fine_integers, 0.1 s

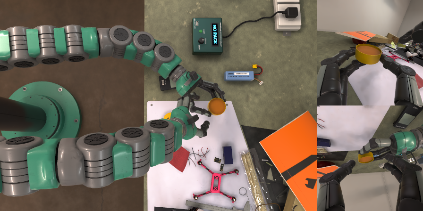R 906 -211 149, 59 27 -76, -29 95 12, 69, tips 0 -44 146, 12 43 147, -12 41 147. L 965 -200 87, 58 -81 -3, -80 -58 15, 37, tips 0 28 145, 12 -38 147, -12 -13 142. Camera 766 -269 937, 2 13 -99, 98 -18 0
90641,-21077,14922,-3057,24411,2723,6852,0,-4359,14567,1152,4258,14675,-1151,4146,14663,96509,-19990,8740,16976,-7215,15298,3663,0,2835,14455,1152,-3807,14697,-1151,-1268,14242

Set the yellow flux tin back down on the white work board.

94808,-20653,14529,-2550,23656,2749,6876,0,-4382,14567,1151,4253,14664,-1152,4150,14649,96521,-19972,8750,16967,-7227,15293,2158,0,980,13901,1152,-708,13898,-1151,-1234,14219
